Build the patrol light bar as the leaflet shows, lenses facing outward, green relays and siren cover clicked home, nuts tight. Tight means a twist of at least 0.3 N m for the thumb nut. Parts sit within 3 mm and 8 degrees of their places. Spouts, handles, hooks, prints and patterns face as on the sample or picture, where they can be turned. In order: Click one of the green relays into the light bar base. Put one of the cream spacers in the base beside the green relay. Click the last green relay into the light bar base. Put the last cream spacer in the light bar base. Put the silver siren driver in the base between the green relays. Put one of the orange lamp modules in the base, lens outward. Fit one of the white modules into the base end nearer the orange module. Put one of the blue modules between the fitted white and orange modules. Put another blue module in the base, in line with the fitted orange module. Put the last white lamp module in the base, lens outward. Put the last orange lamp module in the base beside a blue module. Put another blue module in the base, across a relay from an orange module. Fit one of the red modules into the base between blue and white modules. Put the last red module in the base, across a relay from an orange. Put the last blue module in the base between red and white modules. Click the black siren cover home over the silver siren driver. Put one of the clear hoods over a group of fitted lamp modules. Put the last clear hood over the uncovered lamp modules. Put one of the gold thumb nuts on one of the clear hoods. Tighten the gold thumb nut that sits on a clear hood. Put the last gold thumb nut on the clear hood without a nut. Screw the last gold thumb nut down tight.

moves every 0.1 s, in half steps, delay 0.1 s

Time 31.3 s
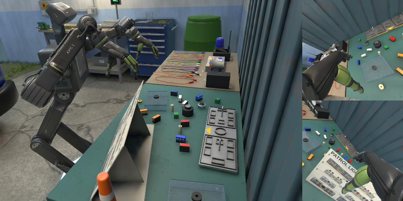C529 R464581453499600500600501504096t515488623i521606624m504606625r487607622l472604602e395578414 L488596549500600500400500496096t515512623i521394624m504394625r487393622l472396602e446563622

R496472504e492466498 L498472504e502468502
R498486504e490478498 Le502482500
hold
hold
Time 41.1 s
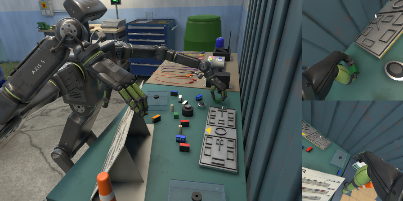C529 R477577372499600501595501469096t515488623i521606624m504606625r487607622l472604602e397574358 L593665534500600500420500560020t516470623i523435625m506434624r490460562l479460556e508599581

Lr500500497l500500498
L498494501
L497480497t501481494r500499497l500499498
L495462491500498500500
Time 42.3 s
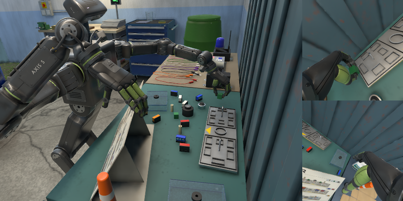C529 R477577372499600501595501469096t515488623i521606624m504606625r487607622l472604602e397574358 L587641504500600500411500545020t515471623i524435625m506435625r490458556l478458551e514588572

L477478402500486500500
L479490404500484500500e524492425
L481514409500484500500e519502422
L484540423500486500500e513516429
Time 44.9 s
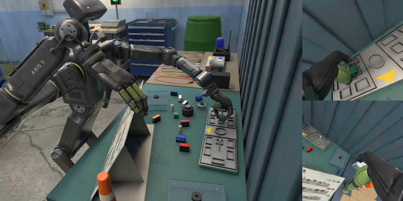C529 R477577372499600501595501469096t515488623i521606624m504606625r487607622l472604602e397574358 L582657474500600500405500530019t514470624i523436625m505435624r490457556l478458551e519596547

L499508503
L499508503
L497512503
L497514503
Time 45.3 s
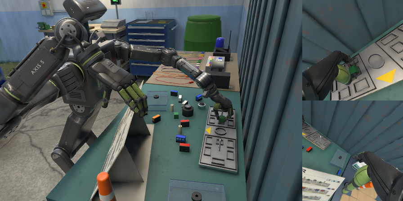C529 R476577372499600501595501469096t515488623i521606624m504606625r487607622l472604602e397574358 L582658473501600500405501531019t515470624i522436625m505435624r490457556l478458551e519596547

L497518503
L497522505
L500524506
L500528506t504462482m500517493
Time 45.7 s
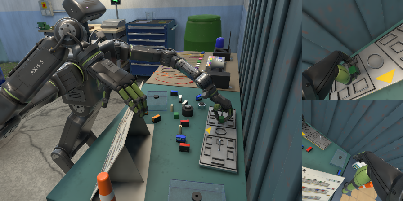C529 R476576372499600501595501469096t515488623i521606624m504606625r487607622l472604602e397573358 L582659473501600499405502531019t515470624i522436625m505436623r490457556l478458551e519597547

L498530507t505461481
L498534507
L500538506
L501542508
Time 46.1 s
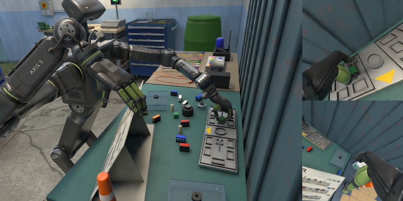C529 R476576372500600501595501469096t515488623i521606624m504606625r487607622l472604602e397573358 L582660473502600499405502531019t515470624i522436625m506436623r490457556l478458551e519598546

L497540505
L497544505e499510492
L497550505
L497552505
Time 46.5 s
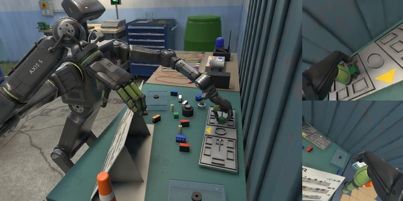C529 R475576372500600501595500469096t515488623i521606624m504606625r487607622l472604602e397574358 L582661473502600499405502530019t515470624i522436625m506436624r490457556l478458551e519597546

L506504500500500500500
hold
hold
hold
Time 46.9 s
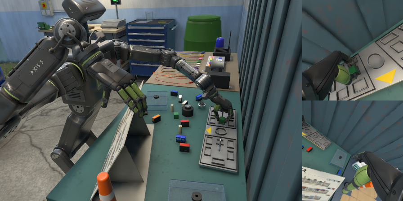C529 R477577372499600501595501469096t515488623i521606624m504606625r487607622l472604602e397574358 L583660473502600498405503531019t515470624i522436625m506436624r490457556l478458551e519597546

hold
hold
L495500504
L497496503
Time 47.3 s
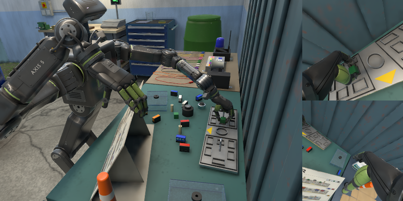C529 R476577372499600501595501469096t515488623i521606624m504606625r487607622l472604602e397574358 L583660473502600498405503531019t515470623i523436625m506435624r490457556l478458551e519597546

L497496503m500519491
hold
hold
hold
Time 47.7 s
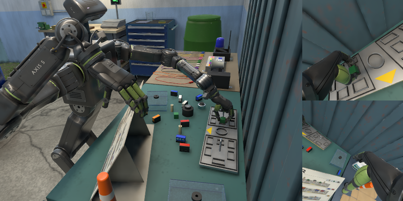C529 R477577372499600501595501469096t515488623i521606624m504606625r487607622l472604602e397574358 L583660473502600499405502530019t515470624i523436625m508435624r490457556l478458551e519597547

Lt503470488i498516495m498514494
L499498503t501489497i500505498m499505498
L499496503t500501500i500499500m500499500
L499490503t500503500i500497500m501497500
L499476503t500505500i499495500m501496500
L499462503t500509500i500491500m500491500r500501502l500502504
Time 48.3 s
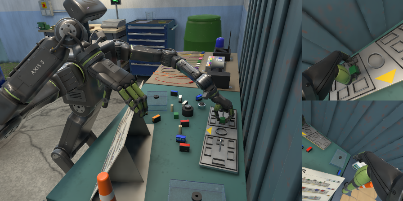C529 R477577372499600501595501469096t515488623i521606624m504606625r487607622l472604602e397574358 L583659473502600499405502531025t515473624i523433625m508433625r490457556l478458551e519596547

L497464503i500494500m499494500r500502506l500501503
L499474503t500504500i501497500m498497500r500501504l501502506
L499486503l501501504
Lr500500502l500500503
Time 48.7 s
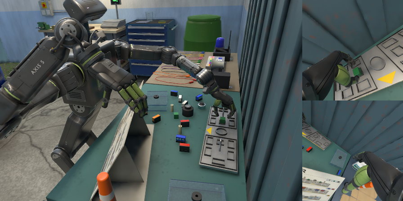C529 R476577372499600501595501469096t515488623i521606624m504606625r487607622l472604602e397574358 L583652473502600499405503530039t515480624i523426625m507426625r490459561l478460556e520594548

Ll500500502
Lr500500502
L496498506500502500500t500496501i500503500m500503501r500501504l501501502
L483496514500508500500t500491499i500505499m500504499r500501502l501500501
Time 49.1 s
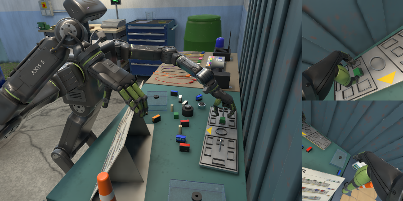C529 R477577372499600501595501469096t515488623i521606624m504606625r487607622l472604602e397574358 L583652473502600499405503531038t515480624i524427625m506427625r490459563l478461558e520594548

L466494526500516500500t500497500i500503500m500503500r500501502e495494544
L444492541501528502500t500489498i499506499m500506499r500500499l500500499e489488571
L425490554501538502500t500502501i500499501m500499501r500500501l500500501e481486590
L414488559500542500500m500499501l500500501
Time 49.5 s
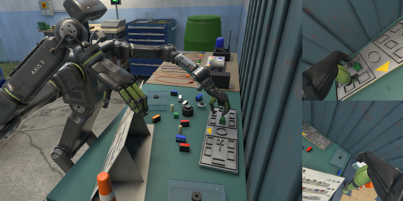C529 R477577372499600501595501469096t515488623i521606624m504606625r487607622l472604602e397574358 L574651479501600499411502546024t516471623i523432625m506432625r490460565l479461559e517591564

L410488561500544500500
L410490561501544502500
L412490560501544502500
L410490561501546502500
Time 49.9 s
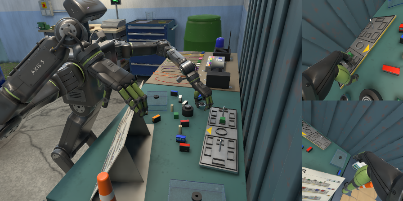C529 R476576372499600501595501469096t515488623i521606624m504606625r487607622l472604602e397574358 L554649493501600499430502572031t515476625i524430626m506430626r490460566l479461560e508589584

L410490561501546502500e448482572
L410492561501544502500e446478566
L414492559501544502500
L420498553501540502500
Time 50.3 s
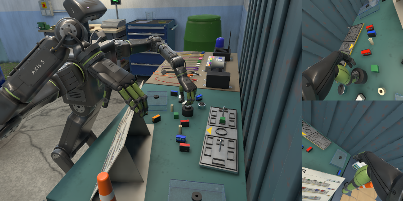C529 R477577372499600501595501469096t515488623i521606624m504606625r487607622l472604602e397574358 L535648506501600500458501591031t515476625i524430626m506430626r490460566l479461560e495586599

L433504545501534502500
L454510532501524502500
L475512519501514502500
L488508508
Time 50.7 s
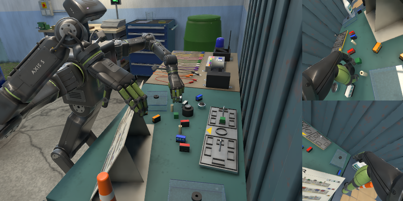C529 R477576372499600501595501469096t515488623i521606624m504606625r487607622l472604602e397574358 L523649514500600500479500598031t515476625i524430626m506430626r490460566l479461560e488585605

L495502504
hold
hold
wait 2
L499498498
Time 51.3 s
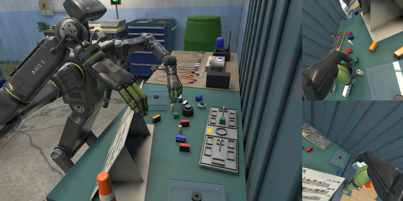C529 R477577372499600501595501469096t515488623i521606624m504606625r487607622l472604602e397574358 L522650515499600500480500598031t515476625i524430626m506430626r490460566l479461560e487585606

hold
hold
hold
L496508501
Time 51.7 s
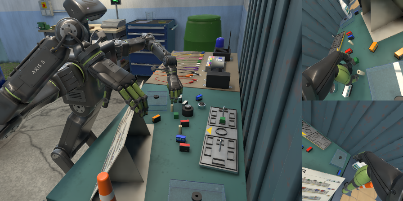C529 R477577372499600501595501469096t515488623i521606624m504606625r487607622l472604602e397574358 L522650515499600500480500598031t515476625i524430626m506430626r490460566l479461560e488586605

L495520504499502498500
L495534504
L495542504
L496540501
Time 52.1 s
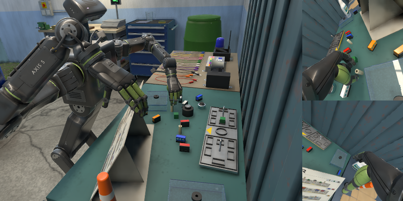C529 R477577372499600501595501469096t515488623i521606624m504606625r487607622l472604602e397574358 L521656515500600500481500598031t515476625i524430626m506430626r490460566l479461560e488587605

L499534503
L498524501
L498514501
hold
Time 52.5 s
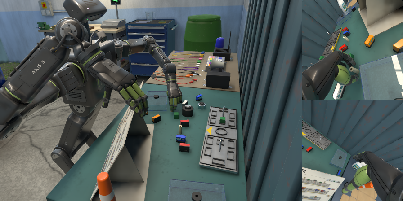C529 R477577372499600501595501469096t515488623i521606624m504606625r487607622l472604602e397574358 L521663515500600500481500598031t515476625i524430626m506430626r490460566l479461560e489589604

hold
hold
Lt500494500i500507500m500506500
hold
Lt499494500i500507500m500506500
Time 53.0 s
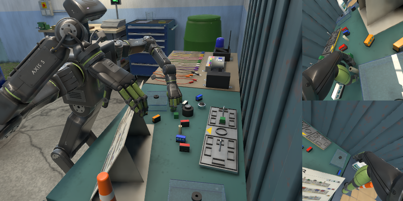C529 R477577372499600501595501469096t515488623i521606624m504606625r487607622l472604602e397574358 L521663515500600500481500598025t516473625i524433626m506433626r490460566l479461560e489589604

Lt499495500i500507500m500506500
Lt500495500i500507500m500506500
Lt500495499i500506499m500506499
Lt500495499m500505499
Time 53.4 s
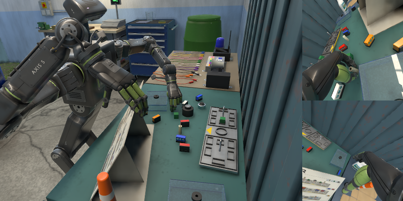C529 R477577372499600501595501469096t515488623i521606624m504606625r487607622l472604602e397574358 L521663515500600500481500598011t515467625i524441626m506440626r490460566l479461560e489589604

Li499503499m500502499l500500499
Lt501491497i499504498m500504498r500500497l500500497
Lt501487496i499506498m500505497l501500497
Lt501488496r500500497
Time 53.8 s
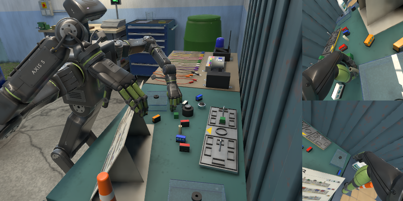C529 R477577372499600501595501469096t515488623i521606624m504606625r487607622l472604602e397574358 L521663515500600500481500598009t515466624i524443625m507441626r490460564l479461558e489589604

Lm499506497r500500497l501499497
hold
Lr500500497
Lr500500497l500500498
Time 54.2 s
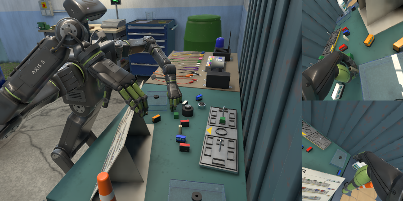C529 R477577372499600501595501469096t515488623i521606624m504606625r487607622l472604602e397574358 L521663515500600500481500598008t515465624i524443625m506441625r490460561l479460555e489589604

L498490501
L500472500r500499497l500500498
L513450496500498500500
L530430488
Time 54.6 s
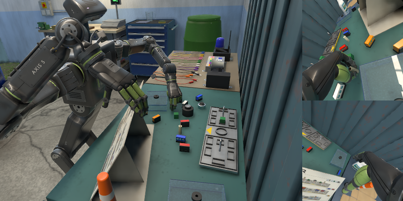C529 R477577372499600501595501469096t515488623i521606624m504606625r487607622l472604602e397574358 L522659515500600500481500598008t515465624i524443625m506441625r490459558l479460553e489588604

L548426478500496500500r499499499l500499499e527478481
L566436470500494500500
L579450466500494500500
L587462463500494500500r500499499l500499499
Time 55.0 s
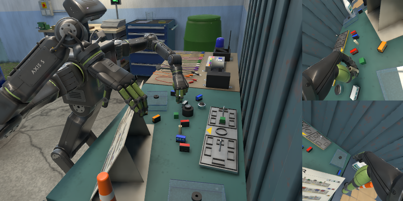C529 R477576372499600501595501469096t515488623i521606624m504606625r487607622l472604602e397574358 L534645509500600500478500597008t515465624i524444625m506441625r490458557l478459552e497585598

L591470462499492498500
L591474462499492498500
L589478463500492500500
L591478462500492500500e546490428
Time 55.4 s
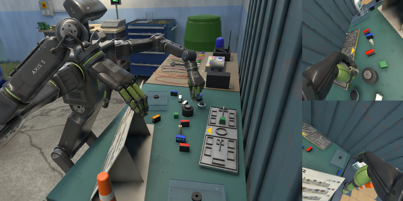C529 R477577372499600501595501469096t515488623i521606624m504606625r487607622l472604602e397574358 L555639501500600500472500596008t515465624i524444625m506441625r490458556l478458551e508585584

L593480462499492498500
L593482462499492498500
L586490466499494498500
L575498472499494498500
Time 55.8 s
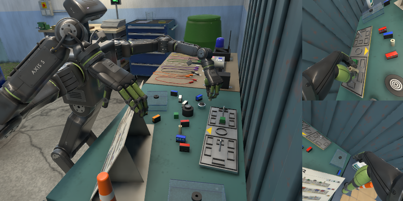C529 R477577372499600501595501469096t515488623i521606624m504606625r487607622l472604602e397574358 L575635491499600500467500594008t515465624i524444625m506441625r490458556l478458551e517584566

L556508480
L532516490501496497500
L514514498
L503506501
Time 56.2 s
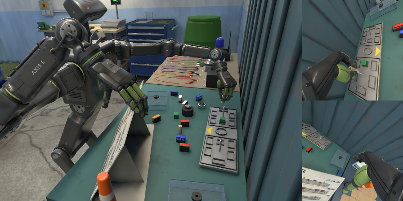C529 R477577371499600501595501469096t515488623i521606624m504606625r487607622l472604602e397574358 L586638487500600500464499593008t515465624i524444625m506441625r490458556l478458551e519586555

L499500503
hold
hold
hold
hold
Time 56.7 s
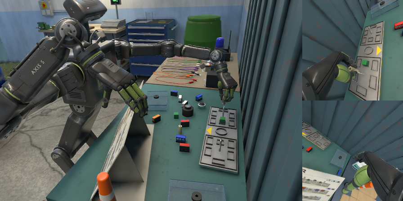C529 R477577372499600501595501469096t515488623i521606624m504606625r487607622l472604602e397574358 L586638487500600500464500593008t515465624i524444625m506441625r490458556l478458551e519586555

L497498505
Lt499490497r500499500
hold
hold
L498500501
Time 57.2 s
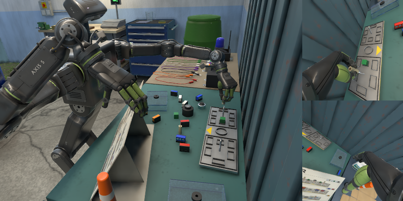C529 R477577372499600501595501469096t515488623i521606624m504606625r487607622l472604602e397574358 L586638487500600500464500593008t514465624i524444625m506441625r490457556l478458551e519586556

L500504500498500501500
L503506501497500499500
L503506501
L503506501497500499500
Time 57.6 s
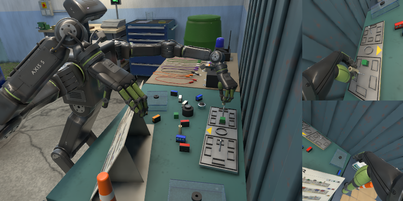C529 R477577372499600501595501469096t515488623i521606624m504606625r487607622l472604602e397574358 L587639487501600499464501593008t514465624i524444625m506441625r490457556l478458551e519588555

L501506502
L499506503
L499508503t501489497
L499508503
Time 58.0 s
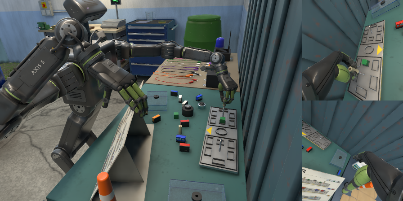C529 R477577372499600501595501469096t515488623i521606624m504606625r487607622l472604602e397574358 L587641487501600498464502593008t514465624i524444625m506441625r490457556l478458551e519589555

L498508501
L498506501
L499506503
L499504503
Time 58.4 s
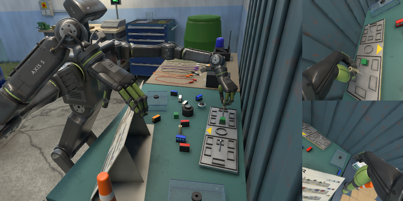C529 R477577372499600501595501469096t515488623i521606624m504606625r487607622l472604602e397574358 L587643487501600498464502593008t514465624i524444625m506441625r490457556l478458551e519590554

hold
hold
hold
L497514503
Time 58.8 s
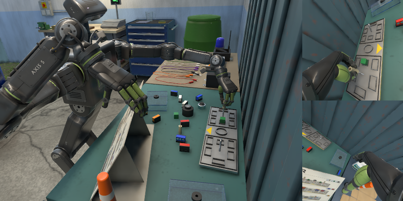C529 R477577372499600501595501469096t515488623i521606624m504606625r487607622l472604602e397574358 L587644487501600498464502593008t514465624i524444625m506441625r490457556l478458551e519590554

L497530503e500510494
L499542503
L499544503
L499542503
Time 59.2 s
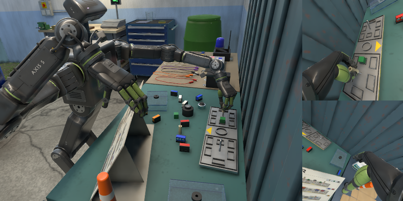C529 R477577372499600501595501469096t515488623i521606624m504606625r487607622l472604602e397574358 L587653487501600498464502593008t514465624i524444625m506441625r490457556l478458551e519594553

L499534503
L498522501
L499514503t502489496
hold
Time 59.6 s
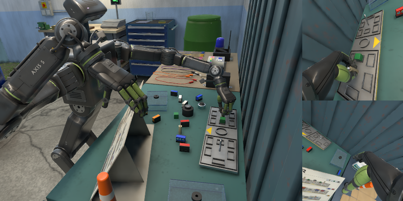C529 R477577372499600501595501469096t515488623i521606624m504606625r487607622l472604602e397574358 L587659487501600498464502593008t515465624i524444625m506441625r490457556l478458551e519597551

L499500503
hold
Lt501491497i499504499m500505498
Lt500494499i499502500m500503499
Lt500498500i500501500m500501500
L499496503t500501500i500499500m500499500
L497494503t500503500i500497500m500497500
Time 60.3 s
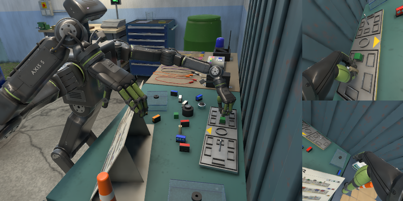C529 R477577372499600501595501469096t515488623i521606624m504606625r487607622l472604602e397574358 L587659487501600498464502593009t515466624i524443626m506441625r490457556l478458551e519597551

L497488503t500504499i500495499m500495499
L499468503t500510500i500488500m500490500r500502503l500502504
L498450501t500507500i500490500m500493500r500503504l500501503
L496442501r500502507l501502506
